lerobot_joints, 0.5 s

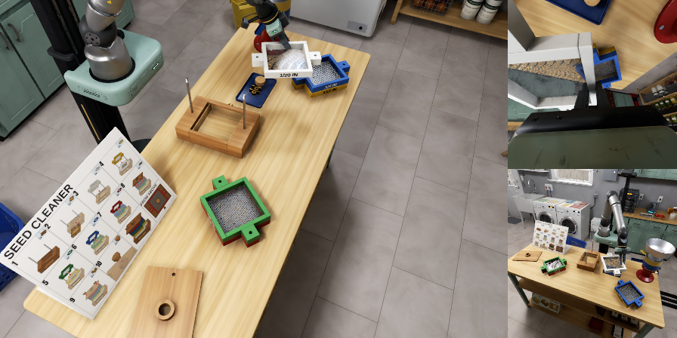R joints -16 29 14 100 -16 21 13, 606 289 206, 45 24 -86, -46 89 0, 12. Torso joints 528. Base. Camera 953 -800 1052, -22 53 -82, 91 41 1
{"j1.pos": -16.4, "j2.pos": 29.5, "j3.pos": 13.7, "j4.pos": 99.8, "j5.pos": -16.5, "j6.pos": 21.4, "j7.pos": 12.8, "grip.pos": 11, "t1.pos": 527.9, "forward.pos": 0.0, "left.pos": 0.0, "turn_left.pos": 0.0}

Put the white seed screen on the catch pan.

{"j1.pos": -11.3, "j2.pos": 14.5, "j3.pos": 10.3, "j4.pos": 114.6, "j5.pos": -13.2, "j6.pos": 21.2, "j7.pos": 15.5, "grip.pos": 0, "t1.pos": 527.9, "forward.pos": 0.0, "left.pos": 0.0, "turn_left.pos": 0.0}
